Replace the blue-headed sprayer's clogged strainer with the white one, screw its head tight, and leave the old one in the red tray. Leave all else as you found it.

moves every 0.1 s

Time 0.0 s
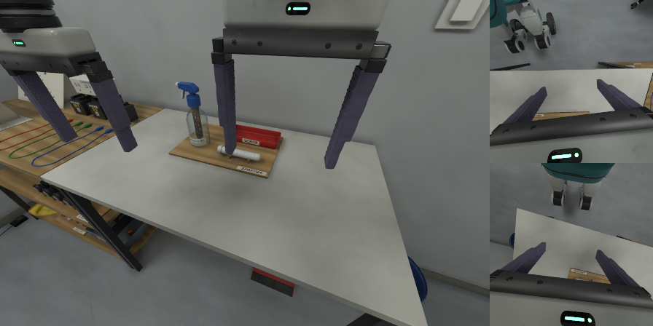C540 R511542299500600500403500524128e575495264 L431550319500600500403500524128e385494261 E514539

hold
R500498500 L500498500
R500493500e500493500 L500493500e500493500
R500486500e500485500 L500486500e500485500
R500480500e500480500 L500480500e500480500
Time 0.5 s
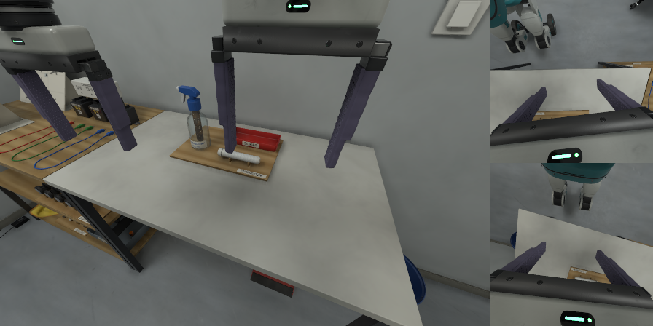C540 R511542299500600500403500524128e575496264 L431550319500600500403500524128e385495261 E514539

R500475500e499478500 L500476500e501478500
R500474500e498478499 L500474500e501477500
R500478500e499479500 L500477500e501479500
R500481500e500480500 L500480500e500480500
R500481500e500480500 L500481500e500480500
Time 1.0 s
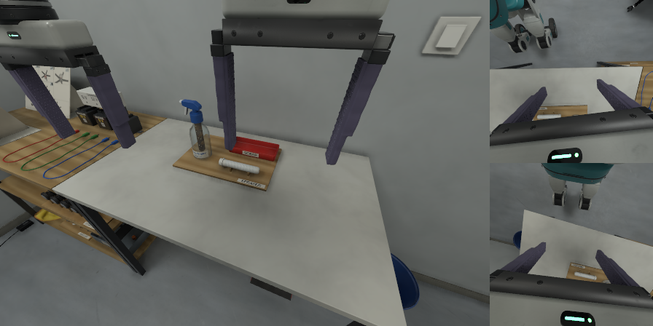C540 R511541299500600500403500524128e574496264 L431548319500600500403500524128e385494261 E514539

R500481500e500480500 L500482500e500481500
R500481500e500481500 L500482500e500481500
R500481500e500481500 L500481500e500481500
R500481500e500481500 L500481500e500481500
R500481500e500481500 L500481500e500481500
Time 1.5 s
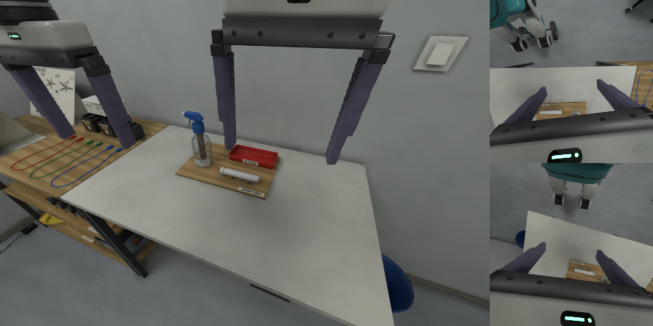C540 R511541299500600500403500524128e574496264 L431548319500600500403500524128e385494261 E514539

R500482500e501481500 L500482500e499481500
R500487500e502482501 L500486500e498482501
R500494500e502490501 L500494500e498490501
hold
hold
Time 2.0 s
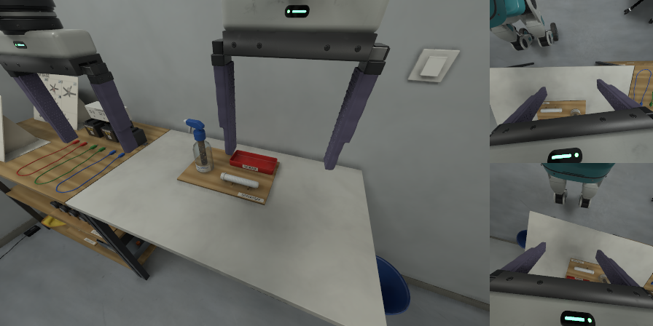C540 R511543299500600500403500524128e575495264 L431550319500600500403500524128e385494261 E514539

hold
hold
hold
B500500502
B500500508
B500500516
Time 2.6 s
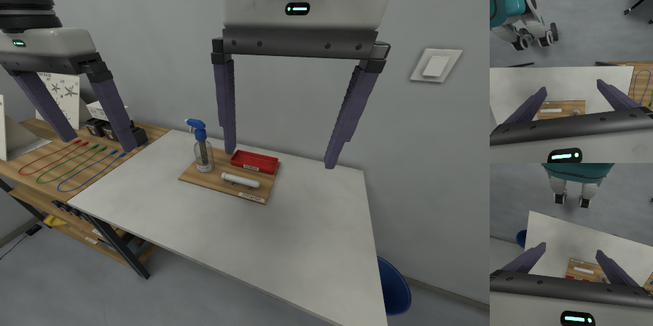C540 R511543299500600500403500524128e575495264 L431550319500600500403500524128e385494261 E514539

B500500524
L499500500 B500500530
B500500537
B500500544
R499500500 L499500499 B500500550
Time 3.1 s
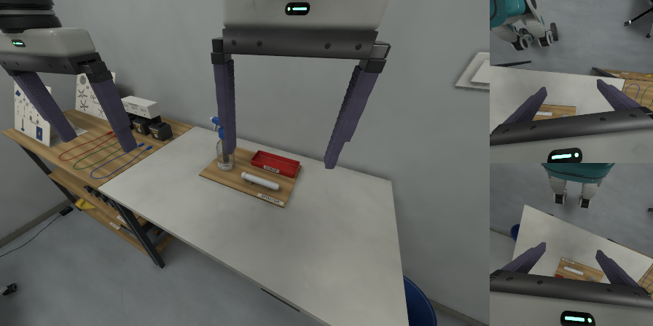C540 R511543299500600500403500524128e575495264 L431550319500600500403500524128e385494261 E514539

B500500555
B500500560
B500500565
B500500570
B500500574
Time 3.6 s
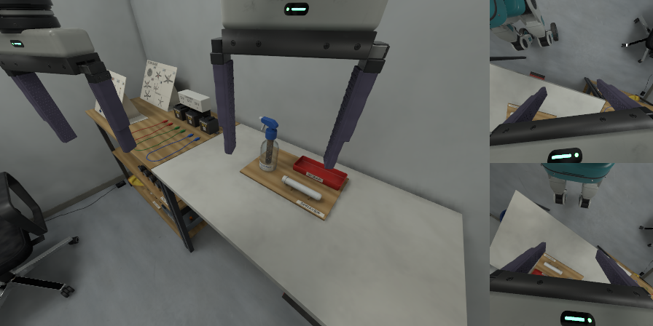C540 R511543299500600500403500524128e575495264 L430550319500600500403500524128e384494260 E514539

B500500576
B500500578
B500500580
B500500581
B500500581
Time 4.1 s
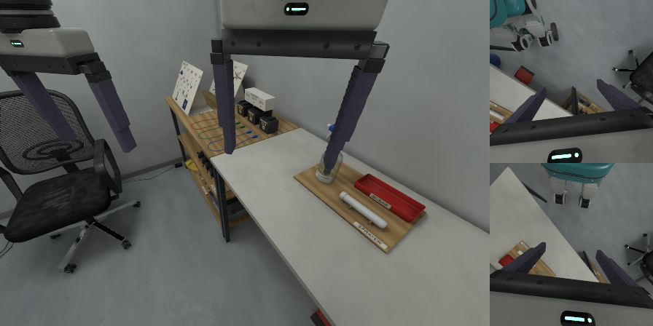C540 R511543299500600500403500524128e575495264 L430550319500600500403500524128e384494260 E514539

B500500581
B500500580
B500500578
B500500576
B500500573
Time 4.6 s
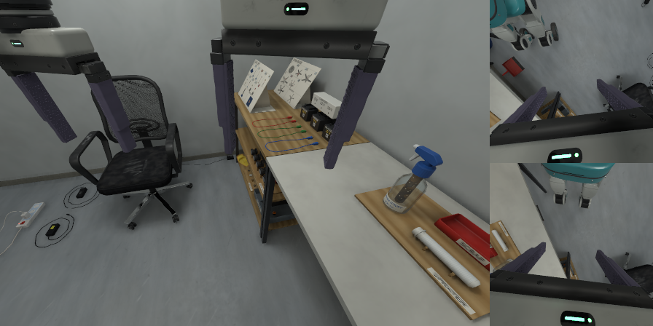C540 R511543299500600500403500524128e573495266 L430550319500600500403500524128e383494257 E514539

B500500569
B500500564
B500500560
B500500555
B500500549
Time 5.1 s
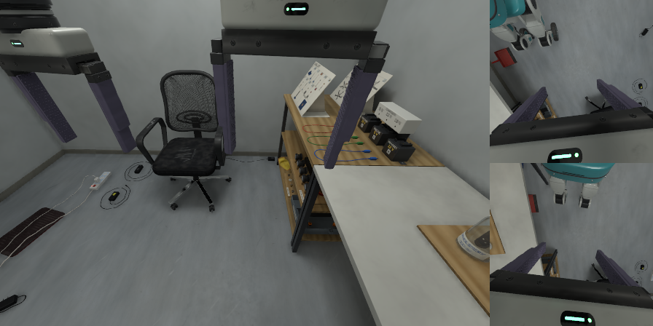C540 R511543299500600500403500524128e575495264 L431550319500600500403500524128e385494260 E514539

B500500542
B500500536
B500500529
B500500522
R501500500 L501500501 B500500515
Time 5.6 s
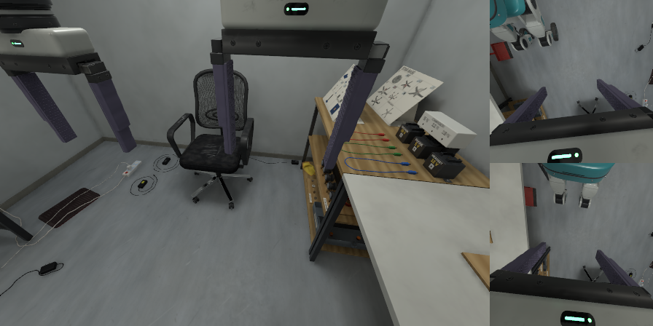C540 R511543299500600500403500524128e575495264 L431550319500600500403500524128e385494261 E514539

B500500507
B503500501
B511500500
B522500500
L501501502 B533500500
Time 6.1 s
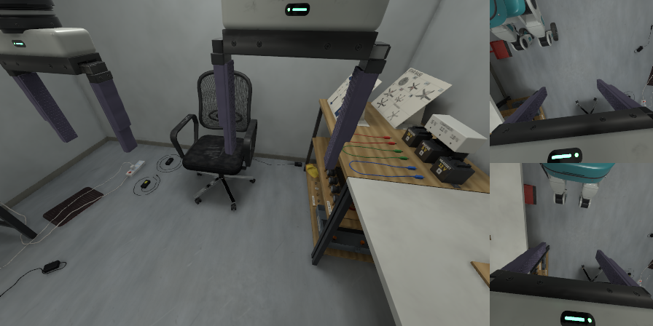C539 R511542299500600501403500524128e575495265 L431550319500600500403500524128e385494261 E514539

B543500500
B551500500
B557500500
B561500500
B564500500
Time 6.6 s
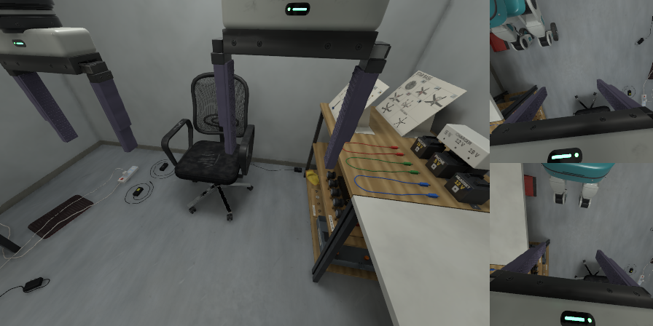C540 R511543299500600500403500524128e575495264 L431550319500600500403500524128e385494261 E514539

B565500500
B563500500
B560500499
B555500499
B548500500
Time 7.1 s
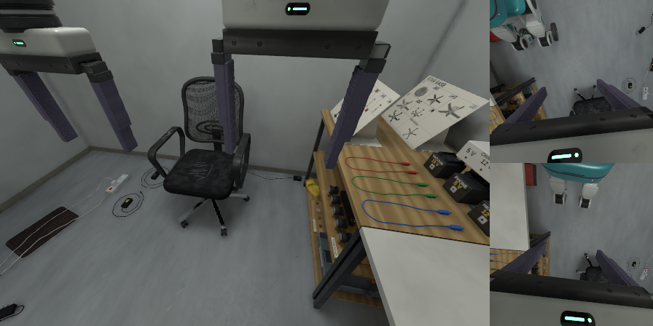C540 R511543299500600500403500524128e576495267 L431550319500600500403500524128e386494263 E514539

B540500500
B531500500
B521500500
B509500500
B502500498
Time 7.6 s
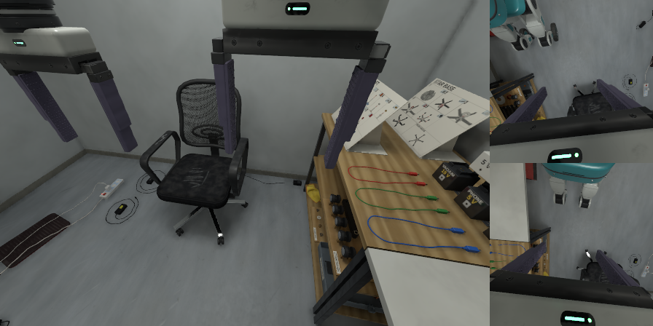C540 R511543299500600500403500524128e575495263 L431550319500600499403500524128e385494260 E514539

B501500493
B503500486
B505500478
R501500501 B507500471
B508500466
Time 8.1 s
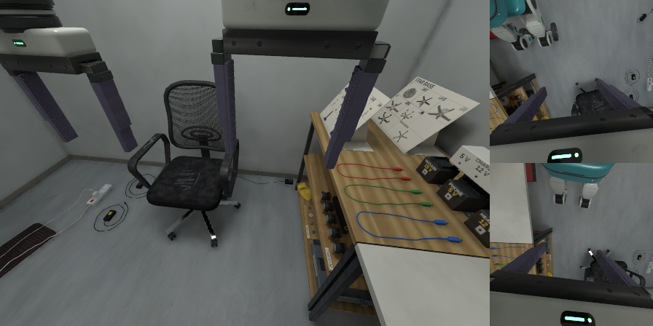C540 R511543299500600500403500524128e575495264 L431550319500600500403500524128e385494261 E514539

R501500500 L501500501 B509499460
B510499454
B511500448
B513500443
R500500500 L500500500 B514499438
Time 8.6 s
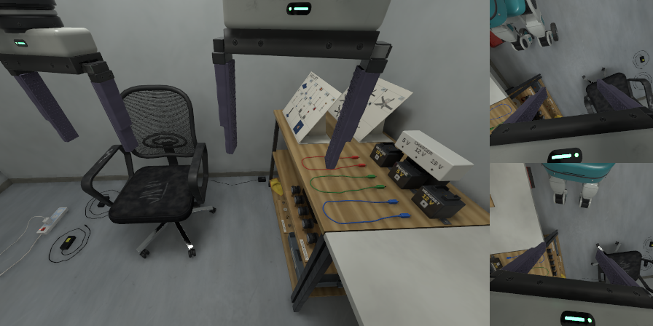C540 R511542299500600500403500524128e577495263 L431550319500600500403500524128e387494264 E514539

B514499434
B515499430
B516499426
R500500500 B517499424
B517499422
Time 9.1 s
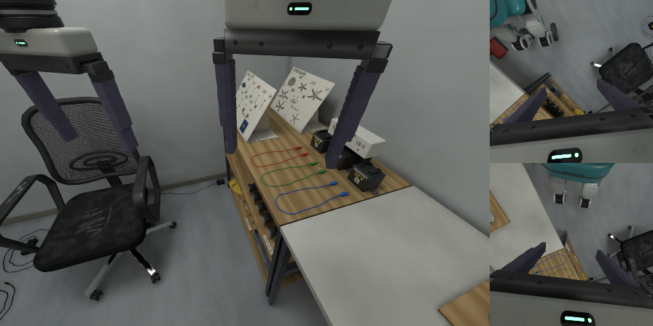C540 R511542299500600500403500524128e577495262 L431550319500600500403500524128e387494265 E514539

B517498420
B517498418
B518499418
B518499418
R500500500 B518499418
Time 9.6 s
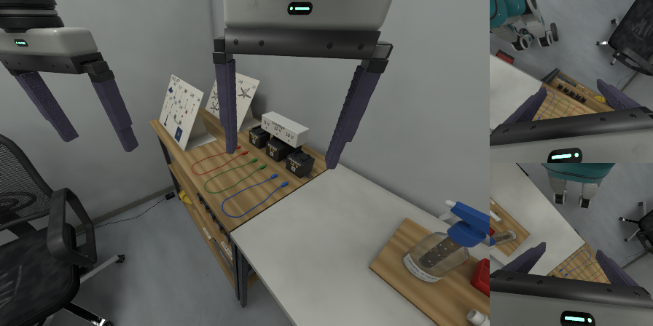C540 R512542299500600500403500524128e575495264 L431550319500600499403500524128e385494261 E514539

L501500500 B517499419
B517499421
B517498424
B516498426
B515499429
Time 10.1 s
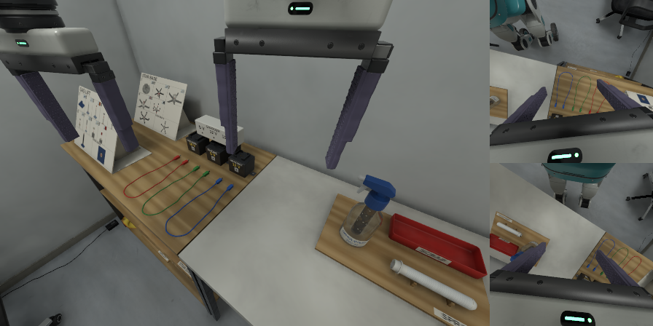C540 R512543299500600500403500524128e575495264 L431550319500600499403500524128e385494261 E514539

B514500433
B513499438
R499500500 L499500500 B513499443
B512500448
B510500453
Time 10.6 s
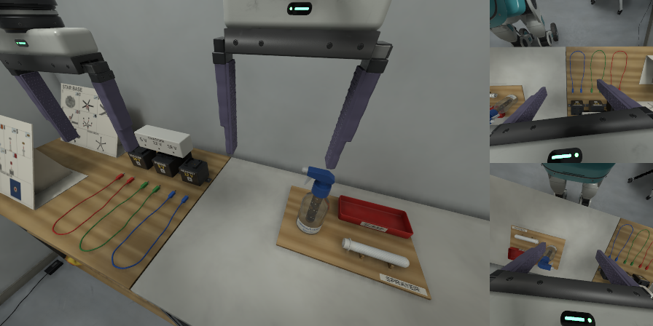C540 R511543299500600500403500524128e575495264 L431550319500600499403500524128e385494261 E514539

L499500499 B509499458
B507499465
B506500471
B505500478
B504500484
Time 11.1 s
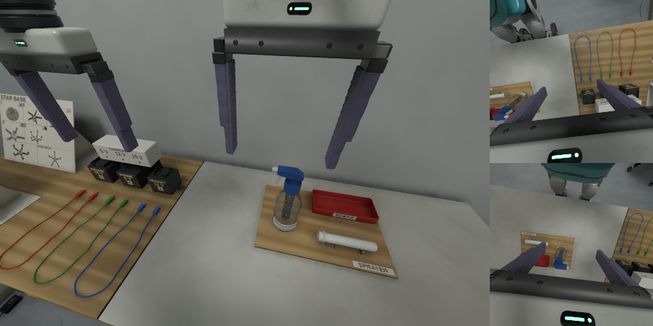C540 R511542299500600500403500524128e575495264 L431550319500600500403500524128e385494261 E514539

R499500500 L499500499 B502500491
hold
hold
hold
hold
E499500
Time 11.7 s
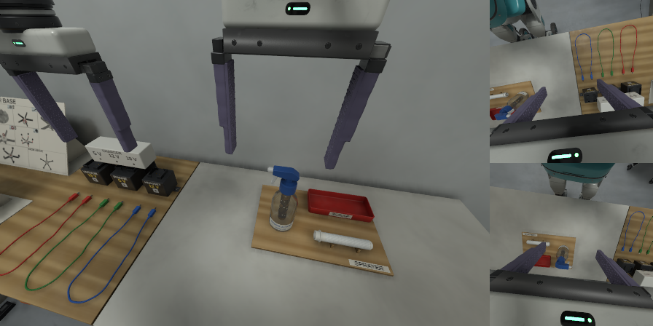C540 R511542299500600500403500524128e575495264 L431550319500600500403500524128e385494261 E514539

E486501
E461503
E435504
E424505
E436504
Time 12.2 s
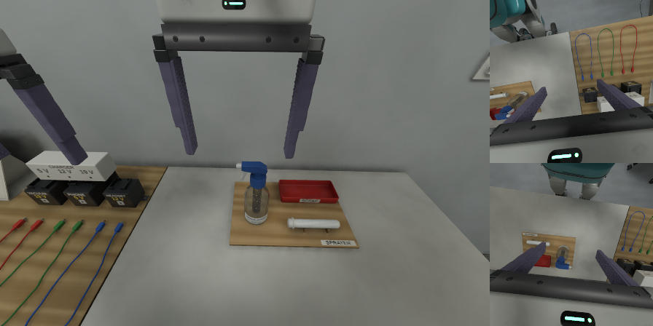C541 R494542299500600500400500502128e564495280 L411550301500600500400500501128e380494234 E501540

hold
hold
hold
hold
hold
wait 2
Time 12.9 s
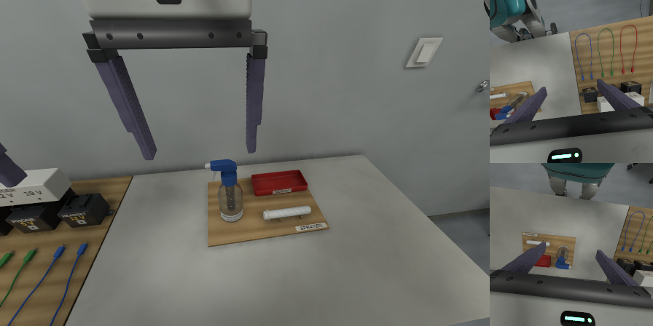C541 R484542298500600500401500488128e556495288 L402549289500600500401500488128e379493218 E493540

R508509505495505504500 L490514486500508500500
R516518511490509508500 L480527472500516500500
R518520513488510509500 L477531468500518500500
R517519512489510509500 L478530469500517500500e476552475
R514515510491508507500 L483524476500514500500e485541481
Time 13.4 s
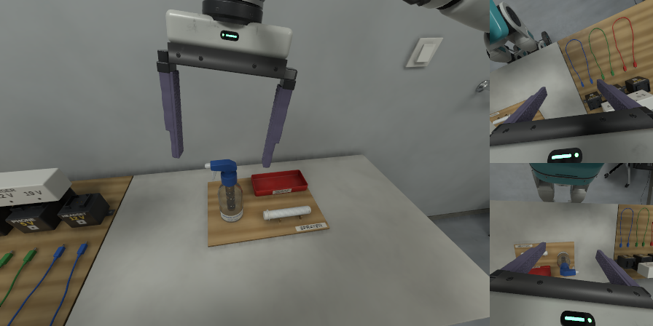C541 R491550303486598485401486504128e571505294 L392562276501600500401501513128e368514207 E493540

R511511508494506505500 L489516484499510501500e490532489
R509509506495505504500 L491513487499508501500e491536497
R508508506495505504500 L491513487499508501500e491545502
R507508506495504504500 L494511490499508501500e494534502
R506507505496504503500 L498508494499507501500e498511497
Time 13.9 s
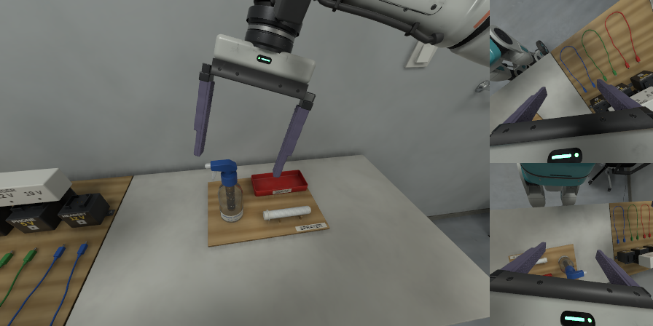C541 R497555307475594477404478516128e581512295 L388570269500600500405500531128e363535206 E493540

R506506504496504503500 L499506494499506501500e501495490
R506506504496503503500 L498506494500506500500e503489486
R506506504497503503500 L498507495500506500500e504487486
R506506505497503502500 L499506495500505500500
R508507506495504504500 L502506496500507500500
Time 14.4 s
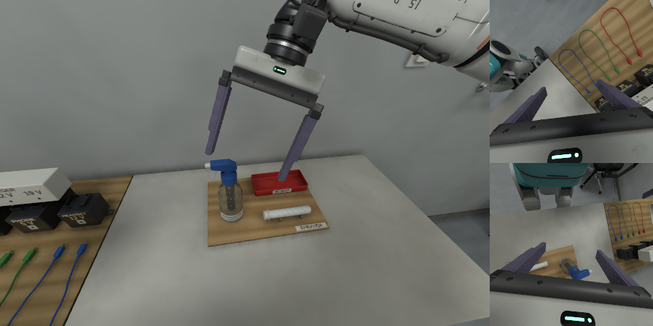C541 R500558309468591472406474524128e586517295 L387573266500600500409500541128e365529198 E493540

R512512510492507507500 L507507499500513500500
R516517514489510508500 L514508504500517500500
R518519515488511509500 L521504510500518500500
R516516513490509508500 L521501513500515500500e493543543
R510510508494506505500e509510497 L515501510500509500500e497525531
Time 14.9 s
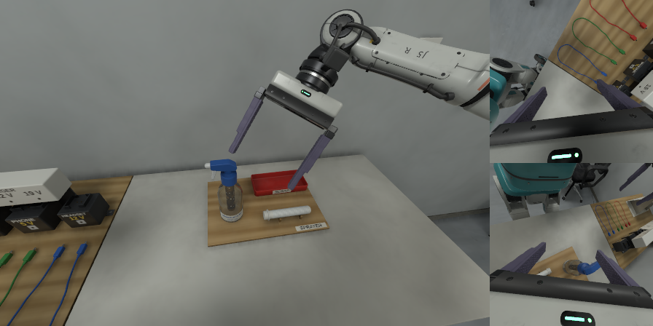C541 R508567316450578463417467544128e597529293 L395576269500600500424500565128e362541209 E493540

R504505504498503502500e504503498 L509499506500505500500e500504515
R503502501499502501500e501501499 L507498504500503500500e500497509
R503502502498502501500e504503498 L507499505500503500500e500498508
R503503503498502502500 L507498505500503500500e500500510
R503503503498502502500 L507499504500503500500e500500509
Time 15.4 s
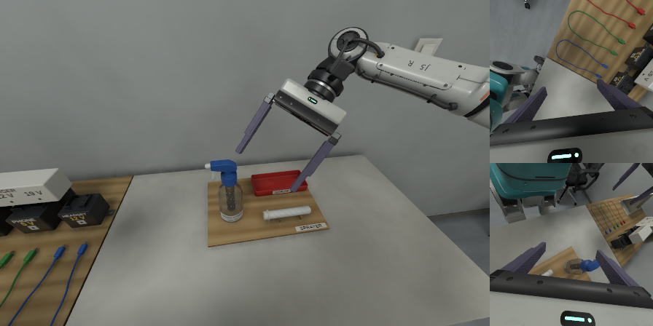C541 R510569318445575462420467550128e600531292 L400576272500600500430500571128e363542216 E493540

R503503503e501502499 L506499504500503500500e500499508
R503503503499502501500e502504499 L506498505500503500500e501499509
R503503502498502502500 L506498505500503500500e501499509
R504503502498502502500 L507499505500503500500e502499508
R503503502498502502500 L507499505500503500500e502499508
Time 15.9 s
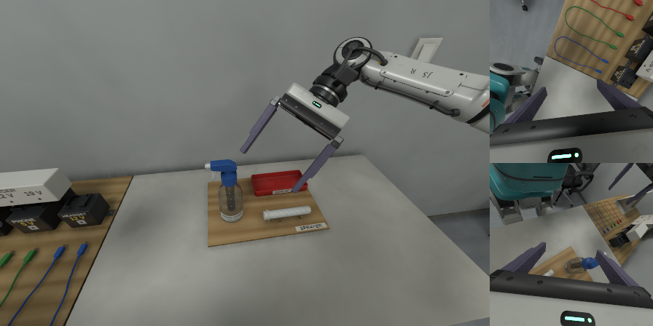C541 R512571319441572462423466554128e602533291 L403575275499600500434500575128e363541221 E493540

R506507505496503503500e502501499 L515497510500507499500e503497519
R513512511492507506500e509517495 L530494520500513499500e507495538
R518516516489510509500e512526493 L539492528500517500500e513493551
R520518517488511510500 L542493530500518500500e518485550
R518517516489511509500 L541494529500518500500e519480543
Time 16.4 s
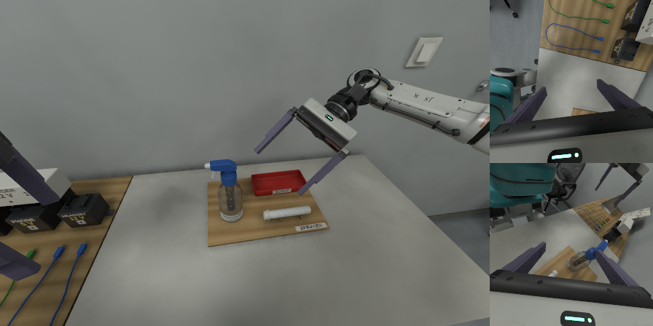C541 R518576325430559460434466567128e607542288 L417572284500600499451501587128e368536242 E493540

R516517515489511509500 L541494528501518500500e521474537
R513518515489510509500 L542495529501518499500e524471533
R509519514489510509500 L541496529501518499500e527473531
R502519511489511509500 L540497529501518499500e530481532
R496520508488511509500 L541498529501518499500e533489533
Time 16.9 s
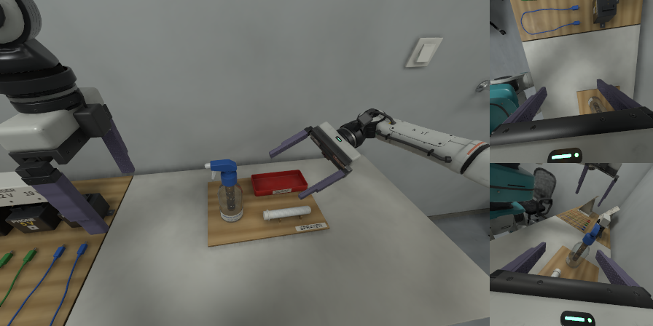C541 R525588333412535467457474587128e609553285 L442569302500600499488501599128e383523262 E493540

R490521507488511509500 L542499529501518499500e536494533
R484522505489511509500 L542500530501518500500e538496531
R479522503489511509500 L541500530501518500500e540497528
R475523501489510510500 L542501529501518499500e541499525
R473523500489510510500 L542501530501518499500e543500522
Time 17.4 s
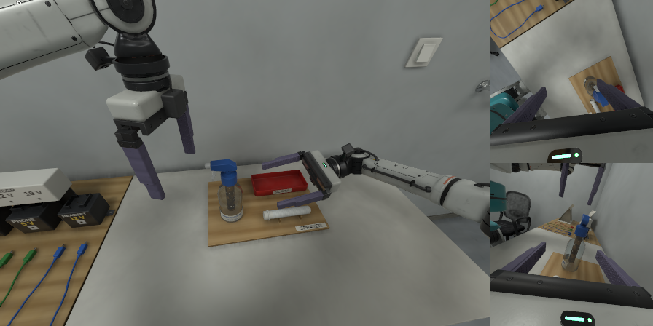C541 R515600336403511481480489597128e607566283 L465569318499600499523501597128e405520278 E493540

R472523501489511509500 L541501530501519499500e546501520
R479518500491509507500 L541501530501518499500e548500516
R491509500 L542501530501518499500e551499512
L532500523501526500500e541500507
L514500511501540500500e518502503
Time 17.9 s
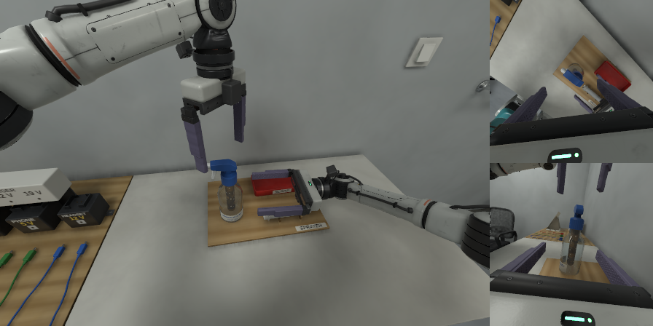C541 R507607336400500492492500600128e604575281 L487569333499600499559501581128e432520286 E493540

L502500503501550499500e501503501
L499500501500553499500
L500500500500553500500
L500501500500553500500
L499500500500553500500e498501500
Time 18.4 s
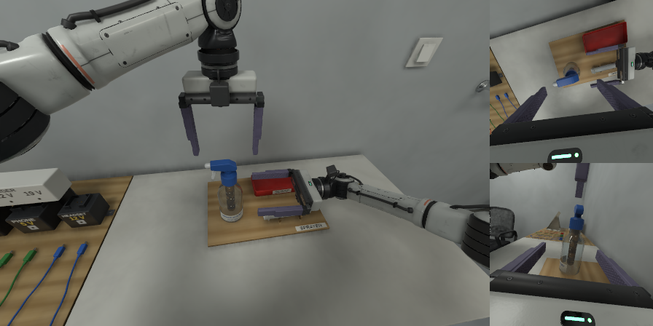C541 R507607336400500492492500600128e604574281 L488569334500600500600500494128e433522287 E493540

L500500500500553500500
L500500500500541500500
L500500500500519500500
hold
L500500500
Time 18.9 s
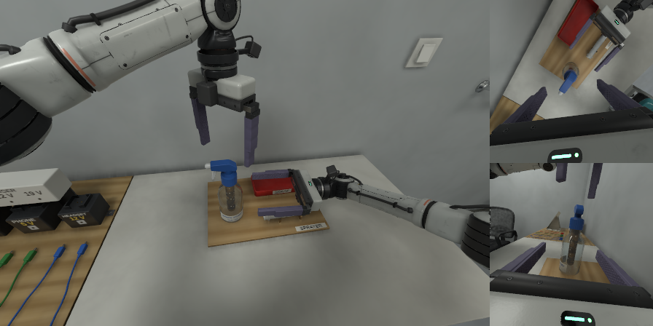C541 R507607336400500492492500600128e604575281 L488569334500600500580500440128e433523287 E493540

hold
R491501501 L501509501500502500481
R477505502 L502523504500506500500
R468507502500500500494 L502533505500508500465e497514502
R468506501 L502534504500508499500
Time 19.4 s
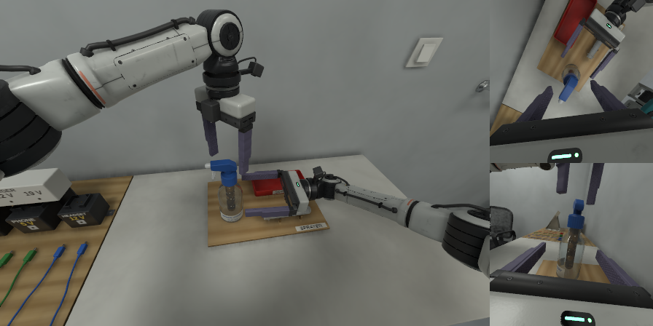C541 R496609336400500492492500600128e599577283 L488580336500600500574500433093e433527288 E493540

R471504499500500500483 L501530502500506499483
R473502499 L500528501500504500500
R473501499500501499475 L500528501500504500487
R473500498 L500527501500504500500
R479500498500500500500 L500521500
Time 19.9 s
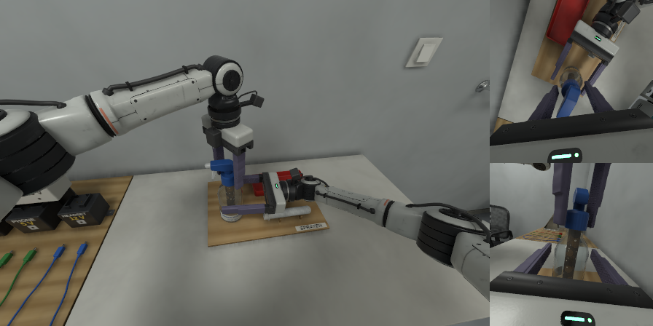C541 R481610336400500492492500600100e591580286 L488595336500600499568500427066e431536289 E493540

R491500499 L500510500
hold
hold
R500501500500500500460 L501499499500501500460
R500501500500500500460 L500500500500501500460
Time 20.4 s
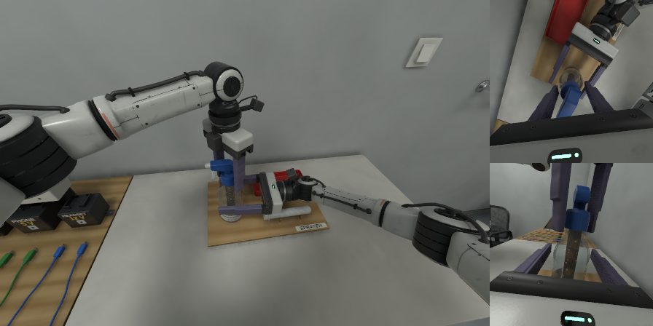C541 R480610336400500492492500600100e589580286 L489597336500600500568500426066e431537289 E493540

R500500500500500500460 L500500500500500500460
hold
R500500500500500500460 L500500500500500500460
R500500500500500500490 L500500499500500500490
R500500500500500500490 L500500499500500500490
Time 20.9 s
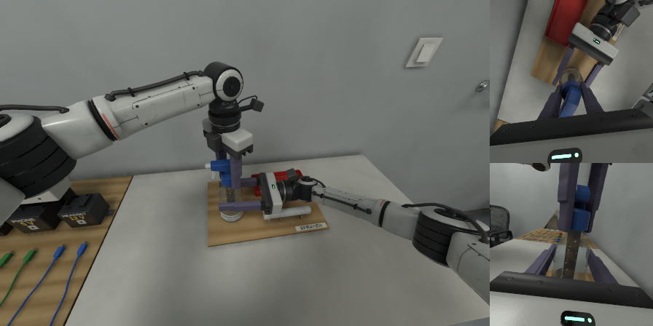C541 R480610335400500492492500600075e589580286 L488597336500600500568500427043e431537289 E493540

R500500500500500500490 L500500500500500500490
hold
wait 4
R500500501500502500500 L500500500500492500500
R500500501500503500500 L500500500500482500500
R500500503500505500500 L500500501500470500500
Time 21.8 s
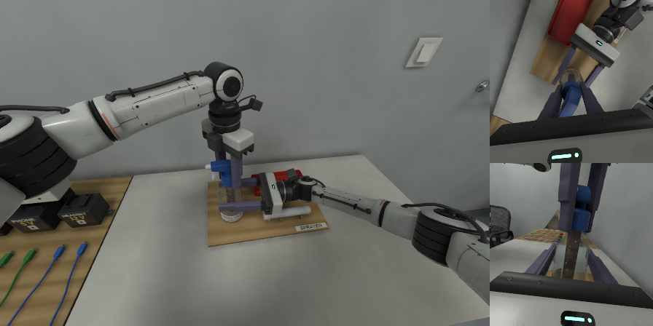C541 R480610335400500491491500600075e589580286 L488597336500600500575500434044e431537289 E493540

R500500503500507500500 L501500500500461500500
R500500503500507500500 L501500499500453500500e499496499
R499500504500507500500e510500494 L501500499500446499500
R499500503500506500500 L501500499500445499500
R500500502500505500500 L502500498499447499500
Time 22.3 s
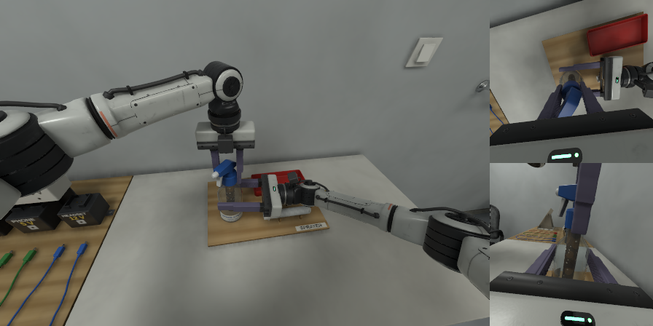C541 R480610336400500500500500600074e593581284 L488597337499600501599501516044e431536289 E493540

R500500501499504500500 L502500498499448499500
R499500501499503500500 L503500498499448498500
R499500501500503500500 L503500498499448498500
R499500501500503501500 L503500498499448498500e500497500
R499500501500503501500 L503499498500447498500
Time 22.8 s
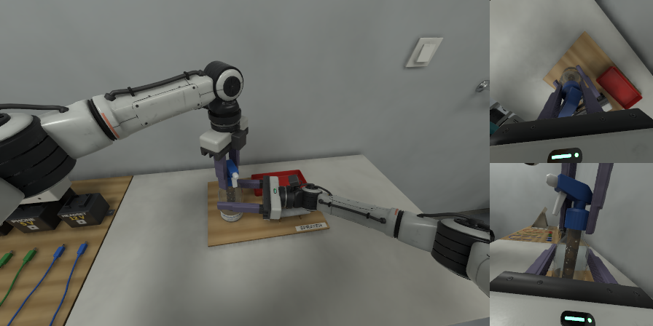C541 R481610337400500507507500600074e596582282 L488596337499600500540500592044e431536289 E493540

R498500501500504501500 L503499499500447498500
R498500501499504500500 L503500499500448498500
R498500500499503501500 L503500499500448498500
R498500500499503501500 L503499499500448498500e499499500
R498500499499503501500 L503499500500448498500
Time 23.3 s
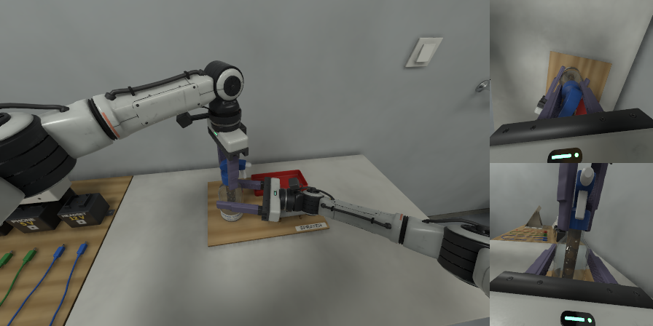C541 R481610338401501514514500599074e598583279 L488597336499600500444499583044e431536289 E493540

R498500499499503501500 L502500500500448498500
R498500499500503501500 L502499500501447498500e499499501
R498500499500503501500 L502499500501447499500
R498500499499503501500 L501499501501448499500
R498500499499503500500 L501500501501448499500e499498500
